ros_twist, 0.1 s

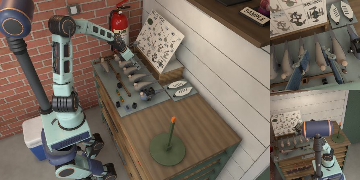R 536 235 167, 51 1 -86, 1 -100 0, 45. Base. Camera 35 -785 1092, 30 63 -72, 90 -43 0

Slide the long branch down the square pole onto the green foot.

twist: {linear: {x: -0.159, y: 0.150, z: -0.093}, angular: {x: 0.02, y: 0.05, z: 0.01}}
gripper: {position: 0.045}
cmd_vel: {linear: {x: 0.000, y: 0.000}, angular: {z: 0.00}}
